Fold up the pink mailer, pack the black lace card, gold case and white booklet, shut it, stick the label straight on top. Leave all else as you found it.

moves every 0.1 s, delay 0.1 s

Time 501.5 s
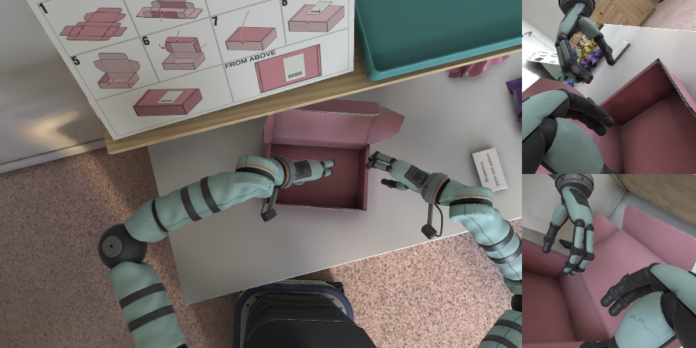C585 R565765280455589510436460566040t512513604i518565605m503565605e642761209 L529771280512599505403513478057t512496604i518426605m503426605e434739239

R536496521498504517500e496515492 L526531515493513505500
R527504521498504517500 L517536512493511504500
R516513520497504516500 L510532508495508503500
R507520519496505515500 L505526504497505502500
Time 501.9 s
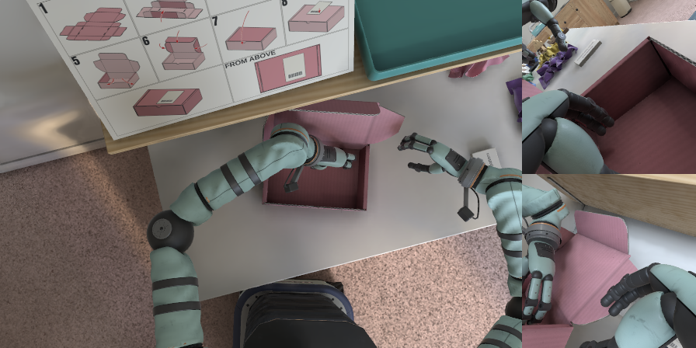C585 R579765289433574510452447570040t512513604i518565605m503565605e642767204 L540786285504600492400503495057t512496604i518426605m503426605e455744245

R498519517496505513500 L501518501499502501500
R490515514497504510500 L499512500
R483508509499502505500 L499507499
R480503503500501502500 L498507499t500499500
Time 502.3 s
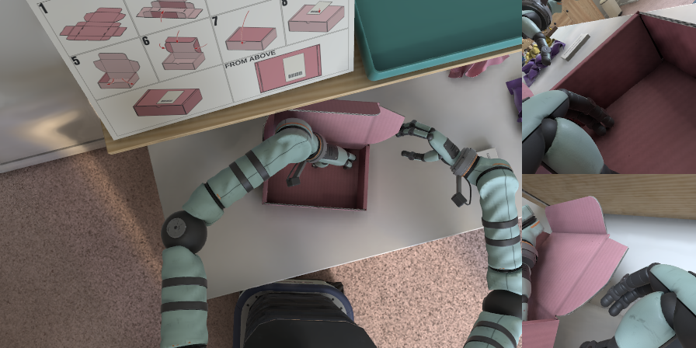C585 R577772296422561511467444576040t512513604i518565605m503565605e634776205 L541793286502599490400502498058t512496604i518426605m504426605e461748245

R484499496
R489495490 Lm500499501
R491493485
R492492482500499498500
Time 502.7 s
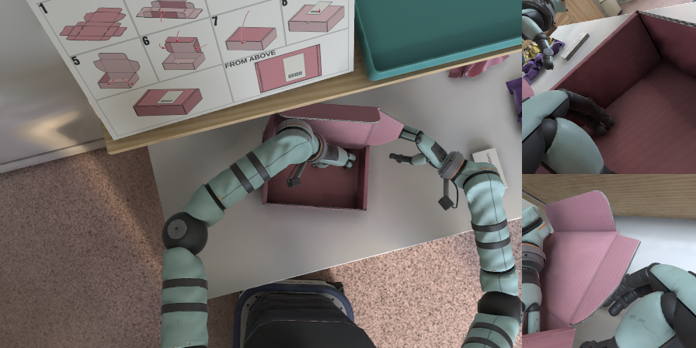C585 R571772294421560511468444576040t512513604i517565605m503565605e632778205 L541793286502600490400502498058t512497604i518426605m504426604e462748245

R491491484502499495500 Lt501498500
R487488488504498493500 Lt501497501
R485486495505497490500 Lm500498502
R484485501507497488500i502501501
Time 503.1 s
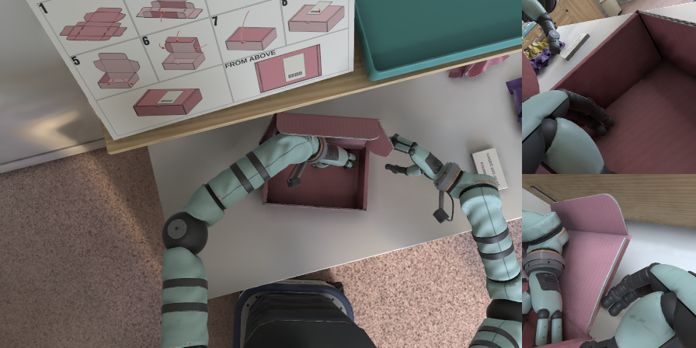C585 R567769288426566512462444573039t512513604i517564605m503565605e636776202 L541793286502600490400502498058t513497604i518426605m504427605e462749245

R483487507508497487500
R482489510508496488500i502504501 Lt501496500
R483494513508497489500 Lm499497501
R483498514507498491500i502506500
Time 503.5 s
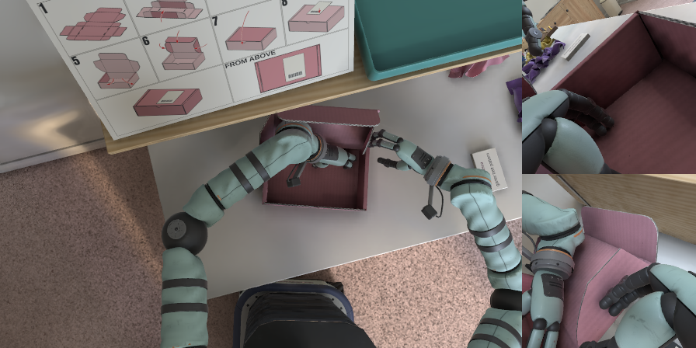C585 R561764291439577518448444565038t512513604i518562605m503565605e635770210 L541793286502600491400502498058t513496605i518426605m504426605e461749245

R485501513505498494500i501505500
R488503510503498496500m500502500
R493502506502499497500m500503500
R497500501501500498500i499499500m500504501
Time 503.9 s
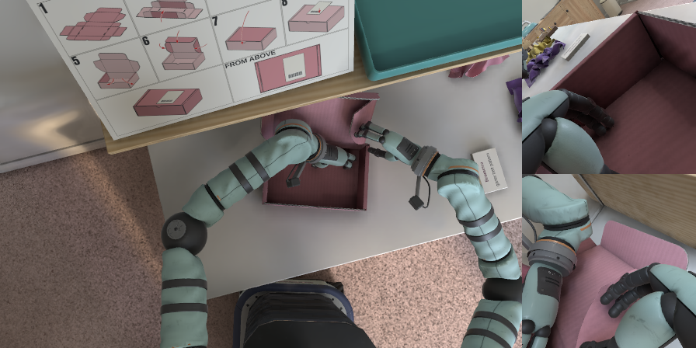C585 R556765296445580522442444560039t512513604i519568606m503563605e631769216 L541793286502600491400502498057t513496604i518426605m504426605e461749245

R504497491501500496500i499498500m500505501
R509494481501500493500m500505501 Lm499498502
R511494474501500490500 Lt501496501
R510496472502500488500m500501500
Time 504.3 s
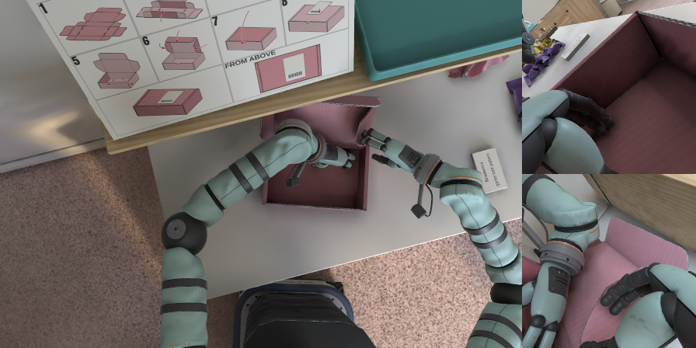C585 R558764290451584524438448559041t512513604i518566605m503567605e634767214 L541793286502600491400502498057t513496604i518426605m504426605e461749245

R506499477501500489500m500499500
R502501485500500492500
R501501493m501498500 Lt501496500
R500500498500499498500
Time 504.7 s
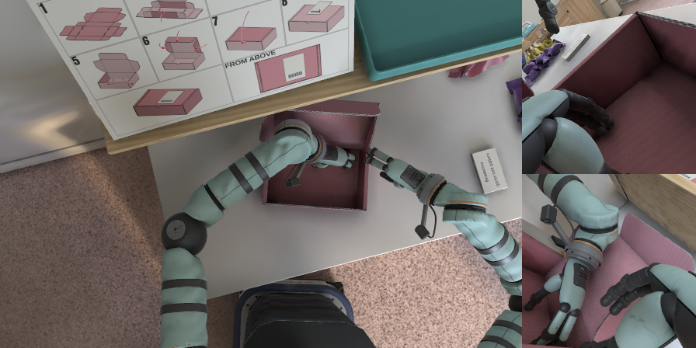C585 R561764282463589526432455558040t512513604i518566605m503566605e641762210 L541793286502600491400502498057t512496605i518426605m503426606e461749245

Lm499498501
R500499500500500500500
Rm499500500
hold
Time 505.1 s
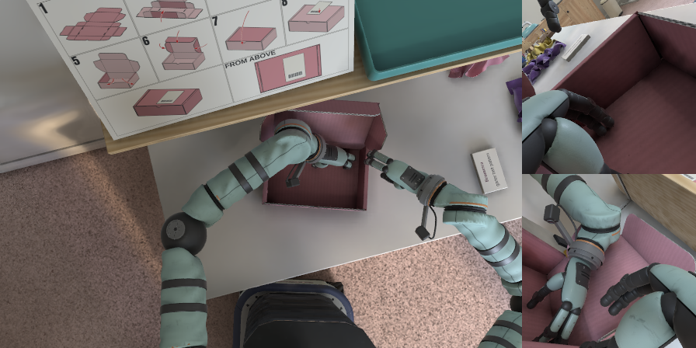C585 R562764281464590526431456558040t512513604i518566605m504565605e642762210 L541793286503600491400502498057t512496605i518426605m503426606e461749245

hold
R500499495500498498500 L498500498
R500499489500496495500 L497492497500498501500m499498500
R501499480501494491500 L495478494503495500500t501500500
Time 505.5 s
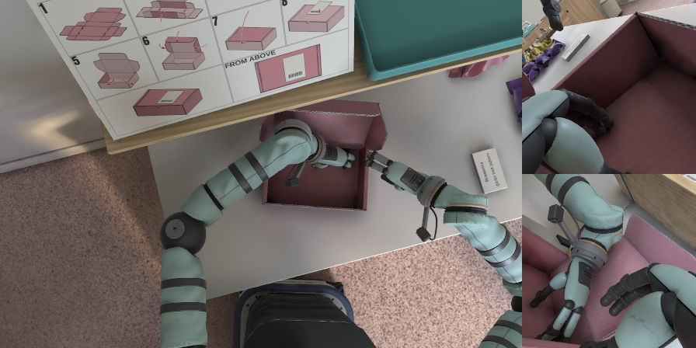C585 R562765280466591525429458556040t512513604i518566605m503565605e642761209 L540792286502599490400502498055t513493605i518426605m503424606e461749245

R504498472501492488500e510487494 L491466488507493498500t500502499m501501499
R513498472502490487500e513486490 L485464482510491498500t500503499
R522500477503488487500t500497500i500503500m500503500 L478467480511489498500t499502500
R533503485504488488500t500492500i500508500m500508500 L471472481510489498500m500501500
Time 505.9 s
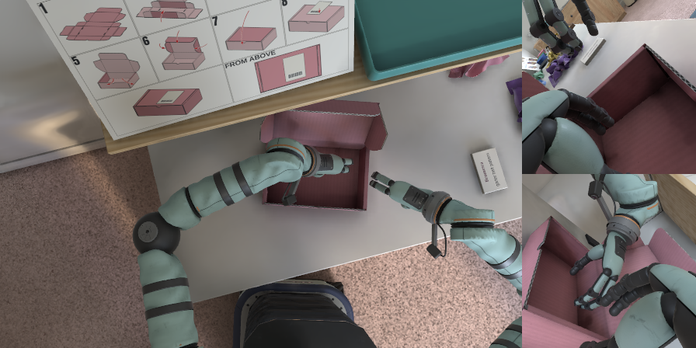C585 R567765270479595524416470545040t512513604i518566605m503565605e647755206 L536779281504600503401505486056t513494604i518426605m503425605e449743244

R541505493504487489500t500486500i500513500m500514500 L464477482509490499500
R545507501504487492500t500484500i500516500m500516500 L458482484507493499500
R547508506504487494500e505502486 L454485486505497499500
R548509510504486495500 L451490490504501499500
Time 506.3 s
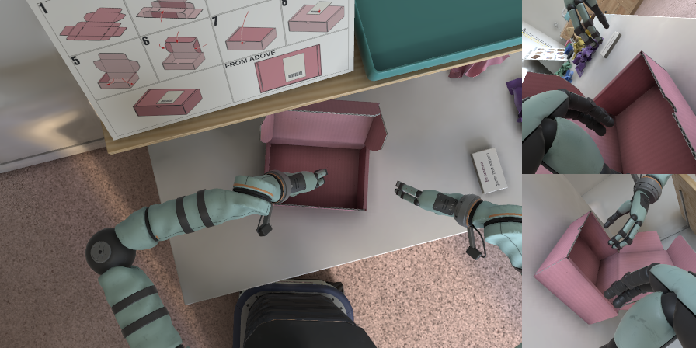C585 R585767268487595528405480525069t512499605i518581606m503580606e654750197 L519769274506598517404510474057t513495605i518426605m503425605e429736237

R549509513504486496500 L449494493504505500500
R549509513504486496500 L448496496504508502500
R549509513504486496500 L450498499504509503500
R549510513504486496500 L457499500504508502500
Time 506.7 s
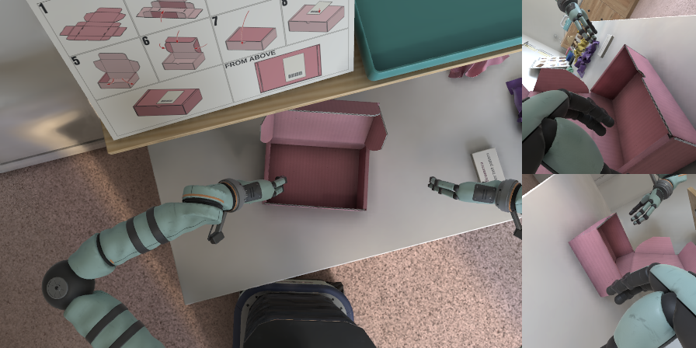C585 R607772274486594531401484503077t512495604i518584606m503584605e655751194 L498767271506597524402511483057t512495605i518426605m503425605e411732222

R548510513504487495500 L466500500504507502500
R546509512504488495500 L479500500503505502500
R542508511504488496500 L490499500
R532506508503491497500
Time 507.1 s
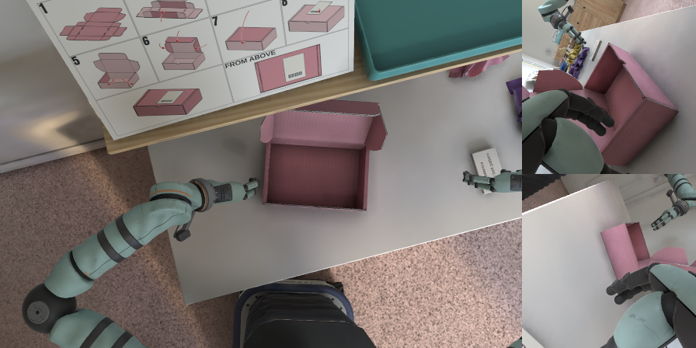C585 R627776280484593533402490482077t512495604i518584606m503584605e653750200 L485767272506596528401509493057t512495605i518426605m503426605e404729212

R521503505502494498500 L499499500
R510501502
hold
hold
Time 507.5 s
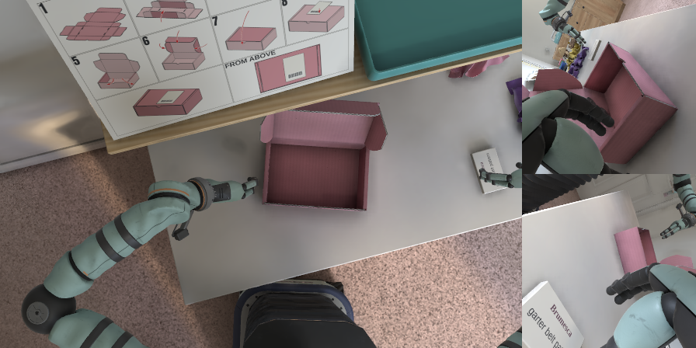C585 R635778282483592534404492474077t512495604i518584606m503584605e651748206 L485767272506596528401509493057t512495605i518426605m503426605e404729212

hold
R500498499
hold
L499499498
L498499498
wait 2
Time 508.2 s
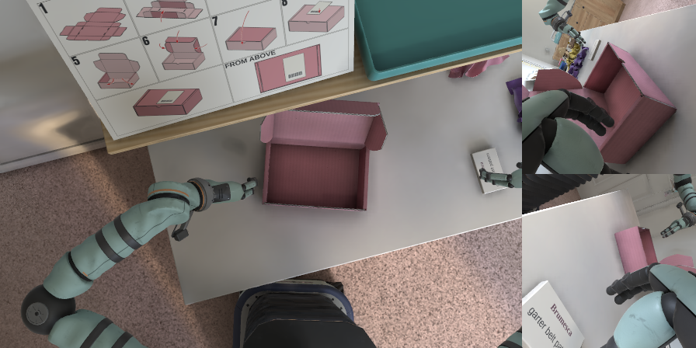C585 R635778282483592534404492474077t512495604i518584606m503584605e651748206 L485767272506596528401509493057t512495605i518426605m503426605e404729211

hold
R499498499 L500497499
R499497498e500503502 Le500501503
R500497498e503506502 Le500504503
Re504509503 L499498499e499508504
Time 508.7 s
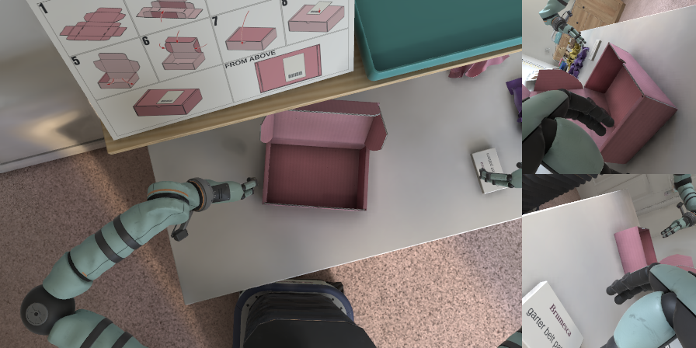C585 R635778282483592534404492474077t512495604i518584606m503584605e651748205 L485767272506596528401509493057t512495605i518426605m503426605e404729212

Re506510503 Le499510505
R499496499e506510503 Le499511506
Re506511504 Le499513506
Re506511504 Le499513506
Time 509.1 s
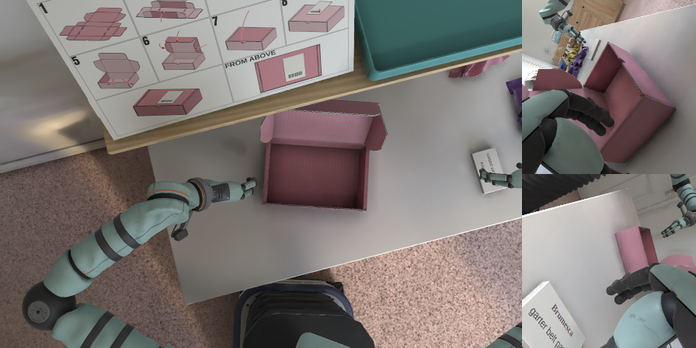C585 R635778282484593534404492474077t512495604i518584606m503584605e654752206 L484767272506596528401509492057t512495605i518426605m503426605e403732213

R500498499e505511504 Le500513506
R500499499e503509504 L500499499e500512506
Re502508504 Le501511506
R499499498 L499499498
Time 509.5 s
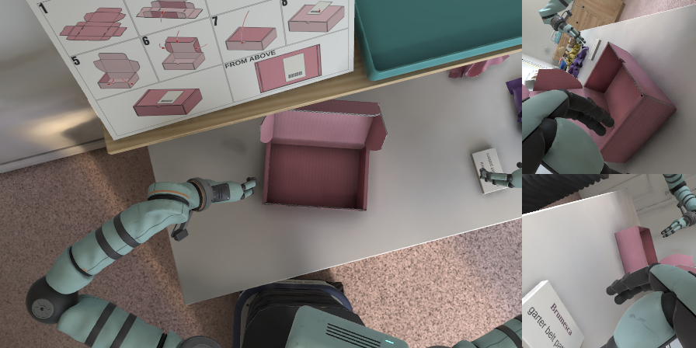C585 R635778282484592534404493474077t512495604i518584606m503584605e657756206 L485767272506596528401509492057t512495605i518426605m503426605e402737215

Re500505504 Le501507504
hold
hold
hold
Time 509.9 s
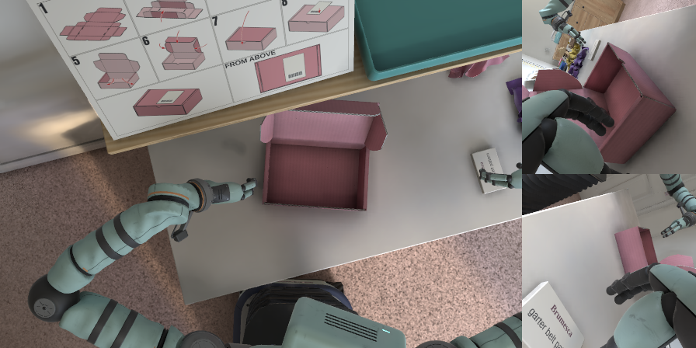C585 R635778282483592534404492474077t512495604i518584606m503584605e657758207 L484767271506596528401509492057t512495605i518426605m503426605e402739215

hold
L499500500t500501500
R500499499500500499500 L495501506t500507500i500494500m500494500
L488502514501499500500t500509500i500492500m500492500
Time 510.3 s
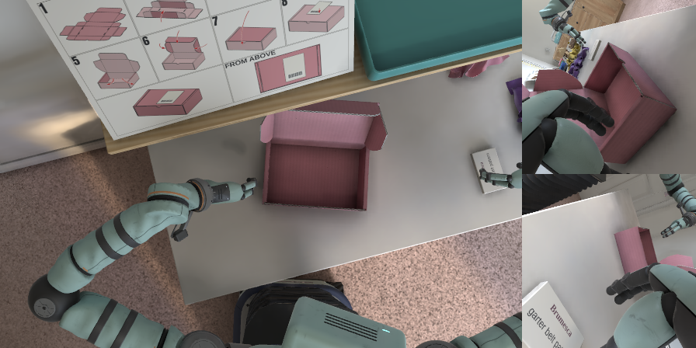C585 R635778282483592534404492474077t512495604i518584606m503584605e657758207 L484767272506596528401509492057t512495605i518426605m503426605e402739215

R499499499 L480504524502497501500
L473505533503496501500
L469506538504495501500
L467507540504495501500
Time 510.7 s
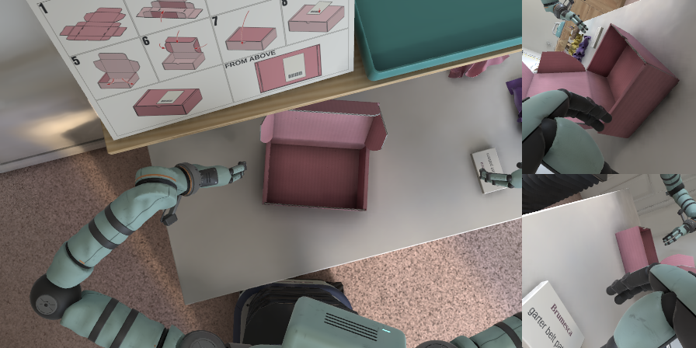C585 R635778282484593534404493474077t512495604i518584606m503584605e657758207 L476769282505595530401508489073t512504605i518418605m503418605e402741216

L467507540504495501500
L467506541504495501500
L467506541504495502500
L468506541504495502500
